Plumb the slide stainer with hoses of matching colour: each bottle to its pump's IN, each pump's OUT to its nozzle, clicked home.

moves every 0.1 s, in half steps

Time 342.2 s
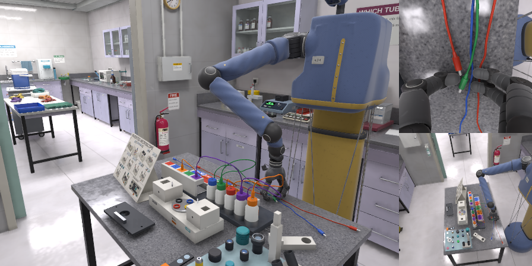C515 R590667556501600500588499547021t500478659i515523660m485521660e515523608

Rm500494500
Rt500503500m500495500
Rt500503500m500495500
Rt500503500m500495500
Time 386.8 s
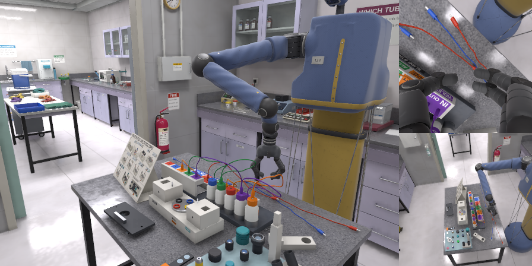C515 R583641560501600503598500482029t500474658i515525660m485525660e507509617

R526544489493438501500
R522544493496436500500
R518540496498440499500
R513534502500452500500e507514490
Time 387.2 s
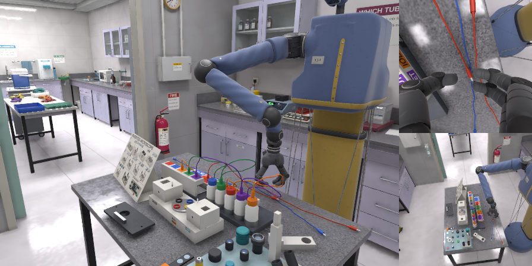C515 R587651558500600501596500529029t500474658i515525660m485525660e510515613

R510528503498466499500e505508494
R505520503498480499500
R503510499
R502502501
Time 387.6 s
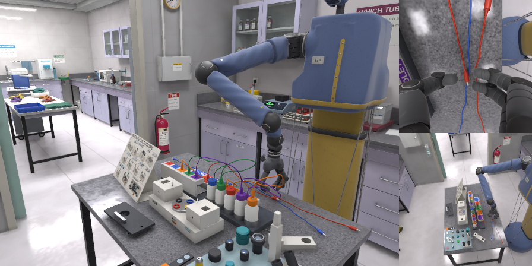C515 R588656558501600500590499545029t500474658i515525660m485525660e511517612

R502498501500500500500
hold
hold
R505508498
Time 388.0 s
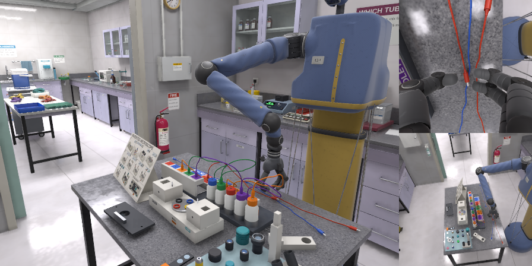C515 R588656558501600500590499545029t500474658i515525660m485525660e511517612

R506518496499498502500
R506526496499496502500
R506530496
R505532498
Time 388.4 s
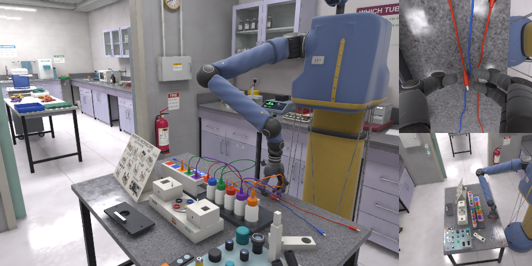C515 R589663557500600500589500546029t500474658i515525660m485525660e513521611

R504530500
R502526501
R502520501
hold
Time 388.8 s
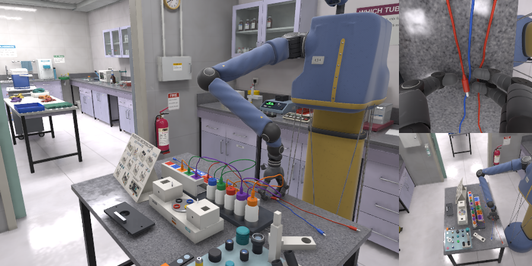C515 R589668558501600500589499546028t500474658i515524658m485524659e514525611

hold
Ri500500502
Rm500501502
Ri500501503
R502500501
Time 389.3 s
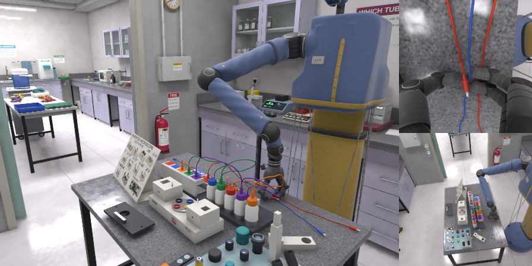C515 R589667557501600500589499546028t500474658i515524659m485524659e514525611

R501496503i500501503m500501502
Rm500501502
R500502504i500501502
R501504503
R501506503
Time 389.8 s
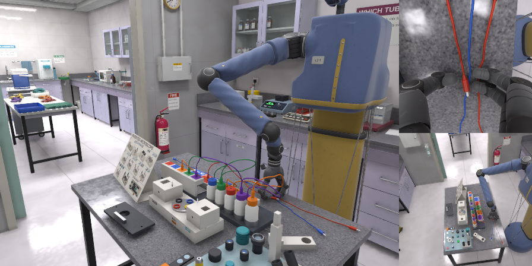C515 R589667558501600500589499546029t500474658i515524660m485524661e514525612

Rt500505501i500495501m500494500
Ri500495500
Rt500505500i500495500
Rt500504500i500501500m500494500
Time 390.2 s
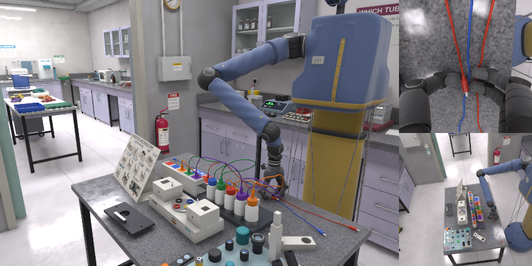C515 R589667558501600500589499546021t500478659i515521660m485521660e514525612

Rm500499500
Rt500503500
Rt500503500m500501500
Rt500504500
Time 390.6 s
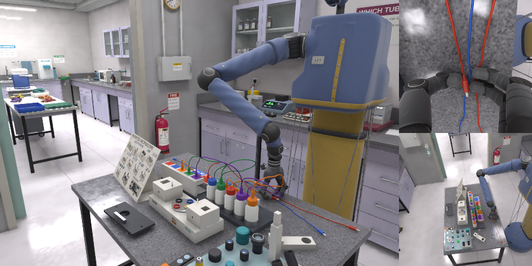C515 R589667558501600500589499546017t500482659i515522659m485520660e514525612

Rt500504500
hold
Rt500503500
Rt500503500
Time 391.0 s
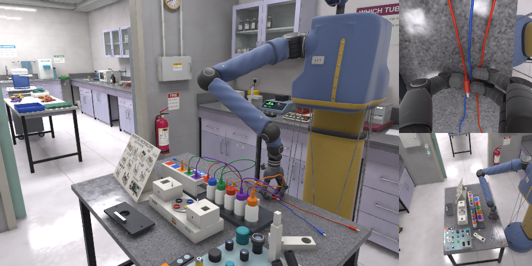C515 R589667558501600500589499546013t500486659i515522659m485521659e514525612

hold
Rt500503500
Rt500499499i500500501m500499500
Rt500502497i500497500m500497499
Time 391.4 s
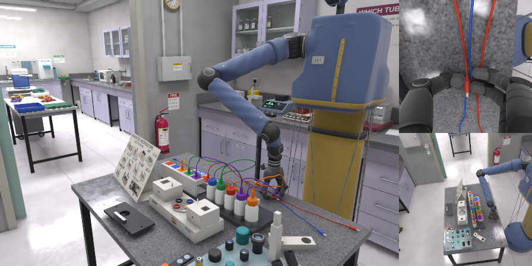C515 R589667558501600500589499546012t500487659i515522659m485521659e514525612

Rt500504496i500495499m500494498
hold
R499500502
R499496502
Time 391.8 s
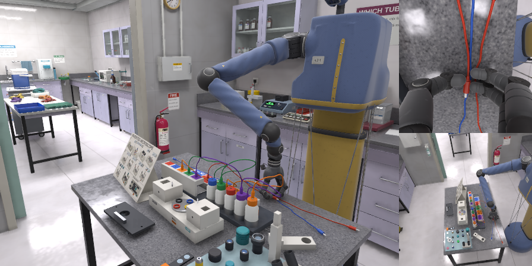C515 R589667558500600500589500546007t500490656i515518658m485519658e514525612

R500490500i500498500
R501482498t500503499m500495499e498484495
R503476499i500498500
R504474500t500504498
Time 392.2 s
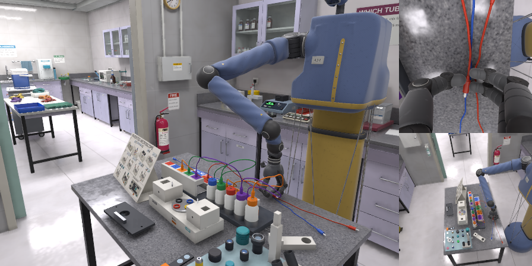C515 R588664558500600500589500546005t500490657i515516658m485518659e513522611

R504478502t500503498
R502482501t500501500i500501501m500497500
R500488500502498501500i500502501
hold
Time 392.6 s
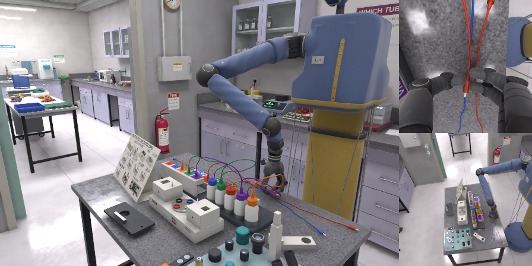C515 R588661558500600500588500547006t500489658i515517659m485518660e512520611

R503498499
hold
hold
R502484501500506500500
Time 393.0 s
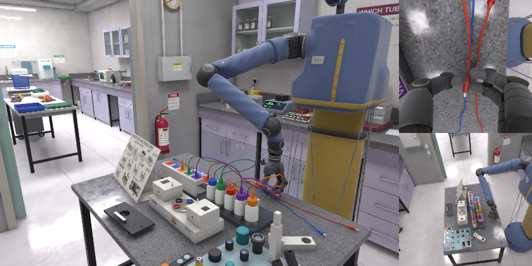C515 R588661558500600500589500546006t500489658i515518659m485518660e513520611

R499470502500512500500
R490454502500528500500m500497498
R484442505500546500500
R476432503500558500500t500502499e478464534
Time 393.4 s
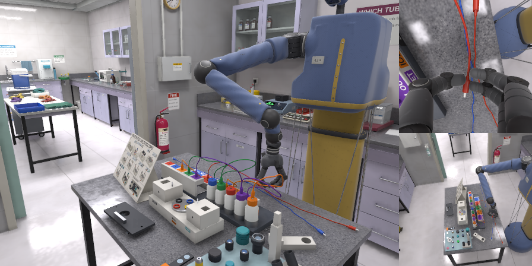C515 R586650559500600500598500522006t500489658i515518659m485518660e510516615

R469426504502564501500t500503498i500499500m500496498e474456538
R469424500502566501500t500504498i500498500e476458537
R470426498503566499500m500495498e480458535
R472434493513562496500t500505497i500498499e488462514
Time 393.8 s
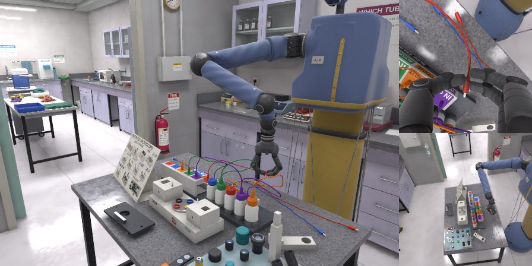C515 R578635559501600501596499473005t500490658i515516659m485518660e505507622

R474440489522556491500t500505497i500498499m500494498e494462499
R480450487529548488500i500498499e497450483
R480454486531544482500t500505497e501444476
R483460485531542478500e501456485
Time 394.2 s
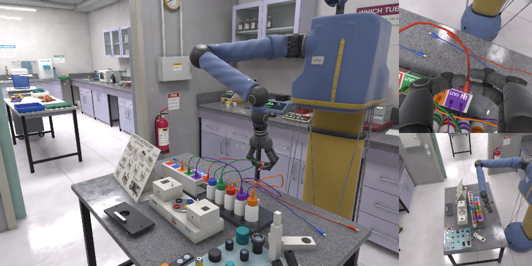C515 R574624557516597519580499440004t500490658i515515658m485518660e504496620

R482462486529540474500m500493497e499462493
R484466487527538473500e498480504
R485468486525538472500e496506512
R485470486523538469500e494522521
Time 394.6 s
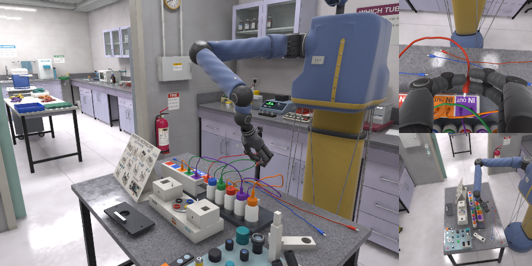C515 R570616554542586528559498419004t500490658i515515658m485518660e504492620

R485472486519536467500
R488476485517536466500
R489478486515536467500
R489478486513536466500
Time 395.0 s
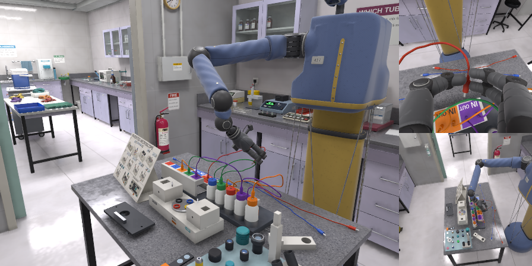C515 R568611550568569523534497406004t500490658i515515658m485518660e502499628

R491480487509536464500
R493484487507536465500
R493486487504536466500
R494486486502536465500
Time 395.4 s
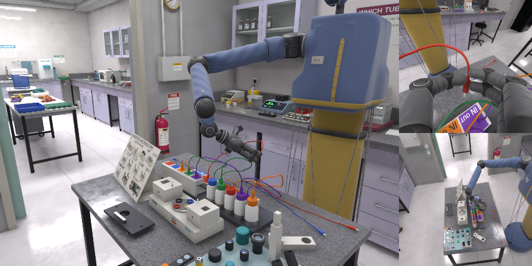C515 R566607547587548505508497400004t500490658i515515658m485518660e501510641

R492486485499536466500
R494488486497538467500
R497490485494538468500
R496492487493538470500
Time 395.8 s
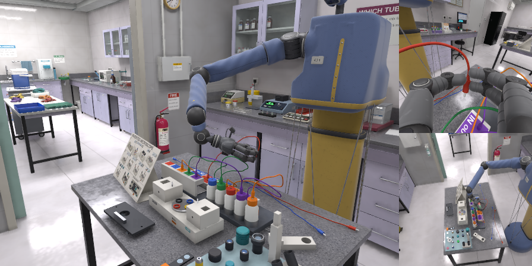C515 R564604542594526480481496402004t500490658i515515658m485518660e503526659

R495494484491538473500e526572599
R495494484490540475500e527560601
R494492481489542477500e531556601
R494494481490544484500e534550600
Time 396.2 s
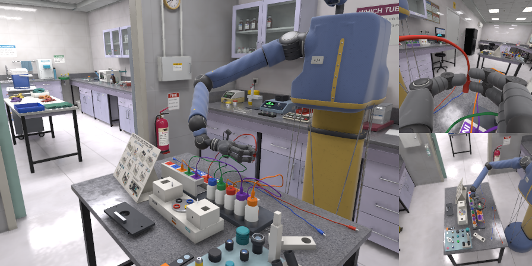C515 R561602538588508454454496411004t500490658i515515658m485518660e508538679

R494494481493546492500e538548598
R492496480496548495500e541546595
R490498479496550498500e542544589
R489498477498552499500e541538577
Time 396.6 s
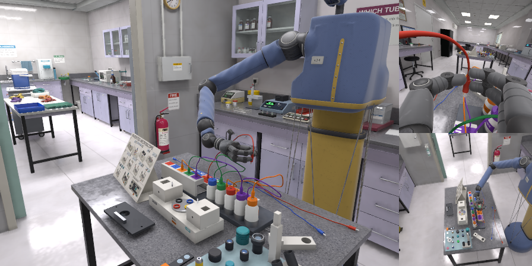C515 R558602533568505427427495431004t500490658i515515658m485518660e516547698

R487500478498552499500e542536568
R486504479498552499500e541536557
R486508479499552502500e540538545
R486508479499552502500e538540535
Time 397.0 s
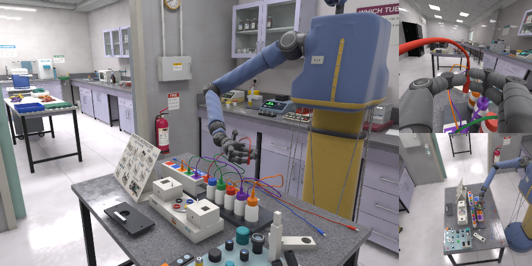C515 R553603528538505408408494462004t500490658i515515658m485518660e523553709

R483510480500552500500
R482512482500552500500
R481512484499550502500
R480514486499550502500
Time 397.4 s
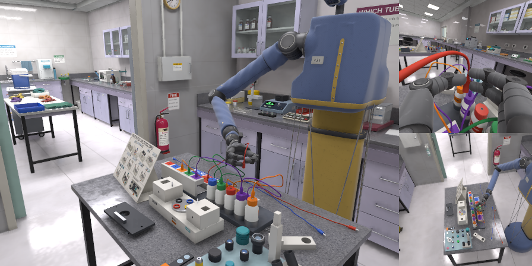C515 R547606524504504400400494496004t500490658i515515658m485518660e532564713

R478518486500552500500
R478518486500552500500e562580475
R478520486500552500500e568584463
R478520486502552501500
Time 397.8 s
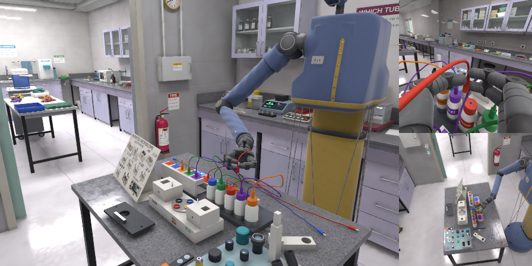C515 R540611521469504405405493531004t500490658i515515658m485518660e544580708

R480522490502552501500
R482522491502552501500
R482524491503554499500e604596418
R485522490503550499500
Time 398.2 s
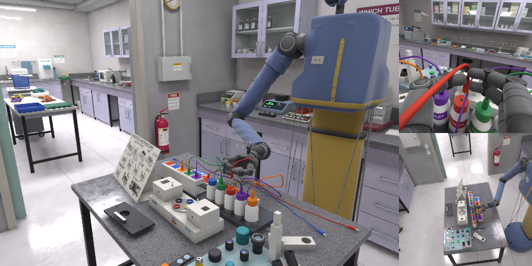C515 R533616520439503421421492561004t500490658i515515658m485518660e562598696

R491522491503546499500
R499518493504540497500
R505514494502530496500
R507506495502524496500
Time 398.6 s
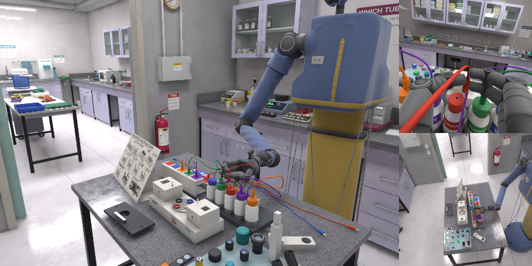C515 R530619520428502431431491572003t500490658i515515658m485517660e574607686

R510502494
hold
hold
hold
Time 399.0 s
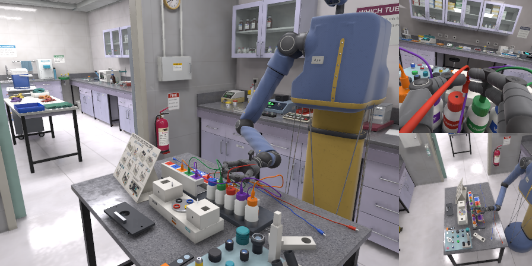C515 R530620520427502432432490573003t500490658i515515658m485517659e575608685

hold
R513490496500510491500
R518484500500500491500
R522476505501488494500e470480528
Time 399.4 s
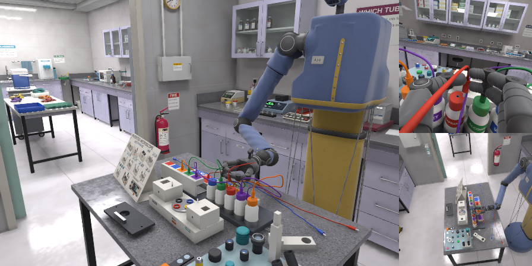C515 R532619520432503427427491568004t500490658i515515658m485517660e573606688

R528474507500478496500e446460549
R530474511500468496500e430440563
R530476515500464496500e419424571
R528476519500458496500e412410572
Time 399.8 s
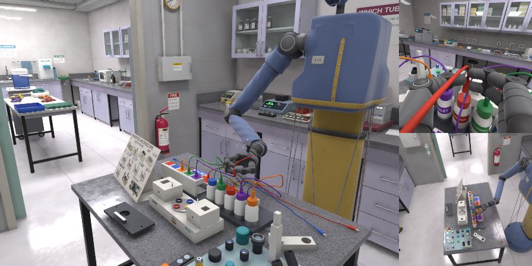C515 R538614523453504412412493547004t500490658i515515658m485517660e558593701

R528478519502454496500
R528478521501452498500
R527478523500450500500
R525476522502448501500
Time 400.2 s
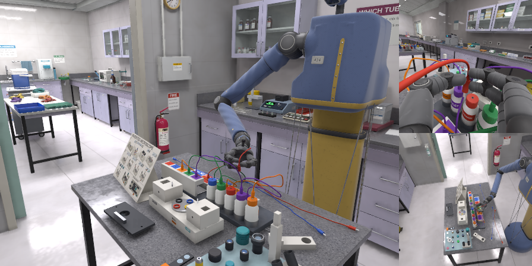C515 R544610527485504401401494515004t500490658i515515658m485517660e542575713

R523478521504448500500
R519478521507448499500e432404515
R516478522512450499500
R511478522514450503500
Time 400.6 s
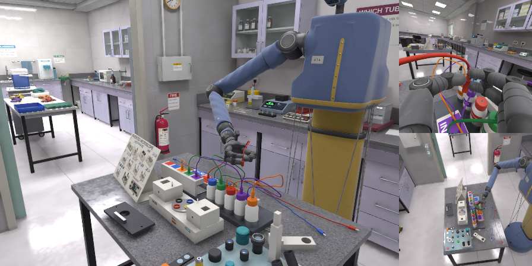C515 R548606532520510403402495479004t500490658i515515658m485517660e528556717

R511480522514450503500
R507480522513450505500
R508482520515450505500
R503482520516452508500
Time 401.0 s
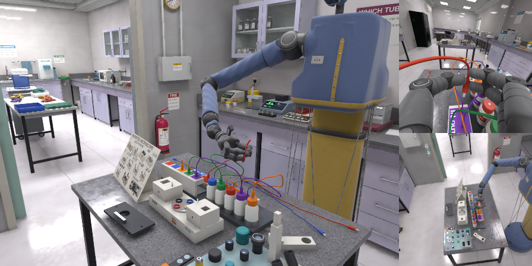C515 R551603536552520417416495446004t500490658i515515658m485517660e519543713

R504482518513452509500
R504484518512452511500
R501484516512454511500
R499484515512456511500
